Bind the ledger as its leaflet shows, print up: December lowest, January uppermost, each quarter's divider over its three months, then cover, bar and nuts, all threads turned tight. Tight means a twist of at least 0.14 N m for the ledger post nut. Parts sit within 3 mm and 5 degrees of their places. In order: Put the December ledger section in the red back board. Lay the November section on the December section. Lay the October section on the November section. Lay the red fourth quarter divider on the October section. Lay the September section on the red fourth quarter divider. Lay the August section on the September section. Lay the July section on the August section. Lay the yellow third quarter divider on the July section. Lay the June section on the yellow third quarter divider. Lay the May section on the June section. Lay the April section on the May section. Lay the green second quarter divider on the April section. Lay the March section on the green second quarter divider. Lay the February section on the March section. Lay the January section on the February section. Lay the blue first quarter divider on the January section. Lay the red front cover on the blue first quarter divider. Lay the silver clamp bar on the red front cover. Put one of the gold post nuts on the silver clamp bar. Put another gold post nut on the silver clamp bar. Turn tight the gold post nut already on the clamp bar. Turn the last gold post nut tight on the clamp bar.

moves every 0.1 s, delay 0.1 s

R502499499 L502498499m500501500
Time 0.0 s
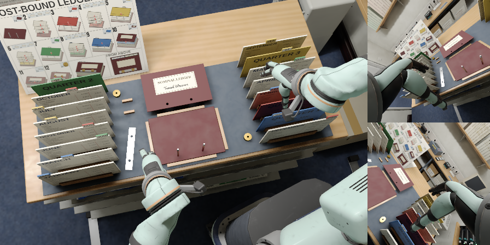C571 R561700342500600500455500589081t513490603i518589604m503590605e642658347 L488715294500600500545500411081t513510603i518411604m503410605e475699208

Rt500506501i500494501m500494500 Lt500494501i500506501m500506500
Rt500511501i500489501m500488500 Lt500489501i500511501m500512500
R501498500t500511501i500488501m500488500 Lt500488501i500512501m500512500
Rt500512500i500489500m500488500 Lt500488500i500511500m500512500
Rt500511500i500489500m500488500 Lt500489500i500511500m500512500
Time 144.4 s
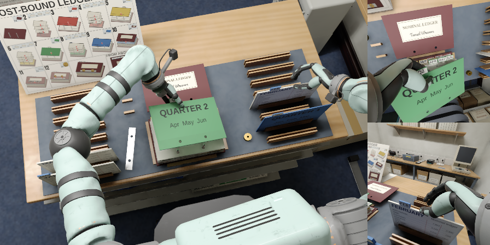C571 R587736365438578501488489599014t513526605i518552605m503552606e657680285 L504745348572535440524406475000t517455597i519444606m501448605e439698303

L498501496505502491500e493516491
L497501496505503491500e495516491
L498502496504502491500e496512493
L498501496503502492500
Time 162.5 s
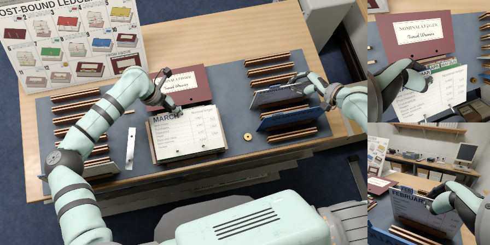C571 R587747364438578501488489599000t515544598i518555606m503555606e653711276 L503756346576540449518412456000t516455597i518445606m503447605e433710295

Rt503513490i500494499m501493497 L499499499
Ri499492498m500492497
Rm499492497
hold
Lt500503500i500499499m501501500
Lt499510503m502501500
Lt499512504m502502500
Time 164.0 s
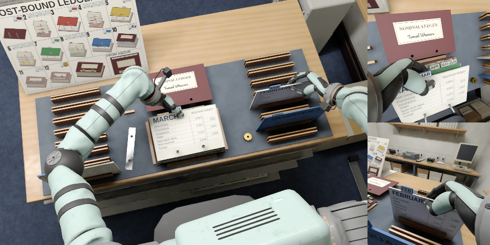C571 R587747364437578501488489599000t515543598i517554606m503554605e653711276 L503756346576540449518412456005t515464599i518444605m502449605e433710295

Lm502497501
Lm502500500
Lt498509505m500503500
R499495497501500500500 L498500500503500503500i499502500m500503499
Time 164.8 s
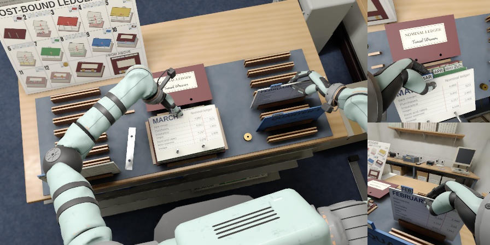C571 R587743363436577505488483598000t515544597i517554606m503554605e653711274 L501758349570555454529419449005t514466602i517450604m504449604e433708296

R483469503499500500500 L487498514510500514500t500503501
R474471506491500499500 L486490508511500509500t500503501e493494499
R467475507485500497500i501497499m501500501 L483480502510500503500
R462479504482500496500t501511492m502500501 L476471505503500498500
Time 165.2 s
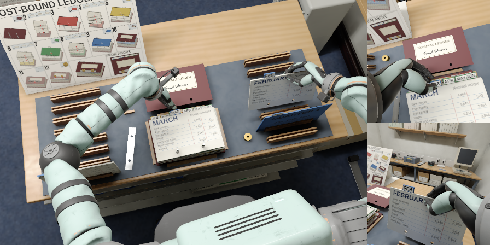C571 R579731365437578499488491599000t517545596i517555606m503552605e654705281 L495756354559572464542434437012t513472604i517447605m504447605e432704297

R460481501482500496500 L468465512497500495500
R459483499482500496500t500508494m501496498 L465463518492501492500
R458484498481500497500t500508494m500493497 L466464519488501491500
R458485498482500497500 L465465517488501491500
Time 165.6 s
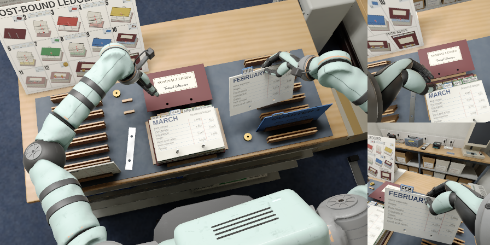C571 R561725365443579477488520597000t517548594i519557606m505556607e646697301 L481741360565564459535427442013t513473605i517448605m504447605e426697297

R457485497482500497500 L463466514490501491500
R456487495482500496500e462492539 L460469503496502493500
R456489494482499496500e458493536 L458473491502502495500
R456493493482500497500 L457479478509501497500
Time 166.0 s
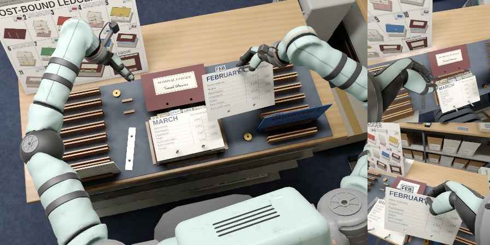C571 R542720363447572455490548587000t517549594i519557606m504556607e631693320 L465727364571551452525418449013t513473605i517448605m504447605e427688299

R457498492482500497500 L460485469514501499500
R458505491482500496500 L465490465517501501500
R461513491482500496500 L470494464518501502500
R465525490483500497500 L475497465518501503500e469508448
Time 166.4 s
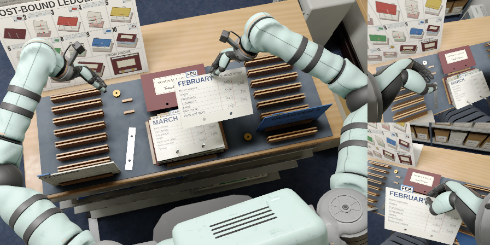C571 R523721359452559435494571570000t517549594i519557606m504556607e612690331 L448721351570561464524431431013t513473605i517448605m504447605e408688281

R469534488484501497500 L478498466518500503500
R475538488486501497500 L480499466517500503500
R480537488488500498500 L481501465517501503500
R484530490491500499500 L482502464518501503500
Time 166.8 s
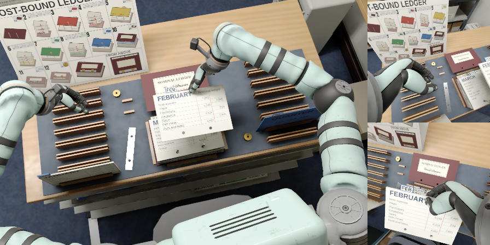C571 R509736353455544423498586550000t517549594i519557606m504556607e595696334 L438722336566573482528455415013t513473605i517448605m504447605e396689255

R489522492493501499500 L482501464518500503500
R495511495 L483502464517500503500e498488443
L485504464517501503500
L486506464518501503500
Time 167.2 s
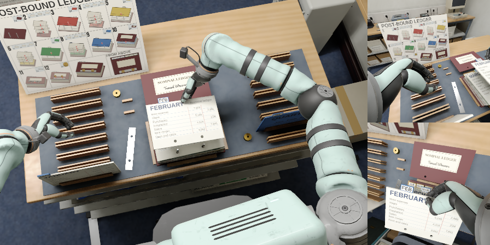C571 R505744350455538419500590543000t517549594i519557606m504556607e587702334 L429723321562579504529482406013t513473605i517448605m504447605e393684228

L487508464517500503500
L492515463515500503500
R501499499500500499500 L499522465512500502500
L507523475507499501500e523536468
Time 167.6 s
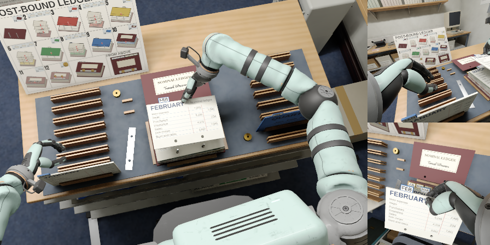C571 R505744351455538419500590543000t517549594i519557606m504556607e587702334 L425729306557579523529507404013t513473605i517448605m504447605e400692203

L513521485
L511512494
hold
hold
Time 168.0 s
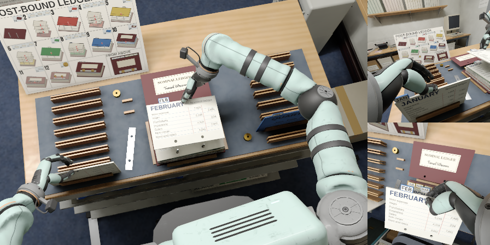C571 R505744351455539419501590543000t517549594i519557606m504556607e587702334 L429737301556578527530511405013t513473605i517448605m504447605e407703193

hold
hold
L501498498
R503498499
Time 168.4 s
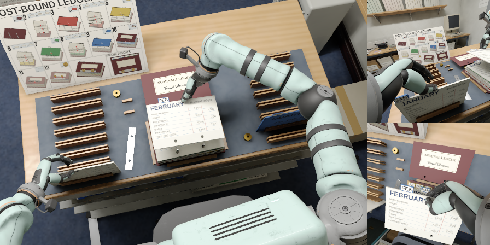C571 R505744351455539419501590543000t517549594i519557606m504556607e587702334 L428737301556578526529511405013t513473605i517448605m504447605e407703193

R503498500
hold
hold
hold
R502502496500500499500
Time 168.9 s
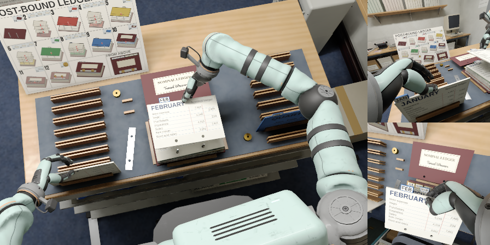C571 R505744351455539419501590543000t517549594i519557606m504556607e587702334 L428737301556578526529511405013t513473605i517448605m504447605e407703193

R502506493501500497500
R502507492501500495500
R502507492501500495500
R502505493501500496500
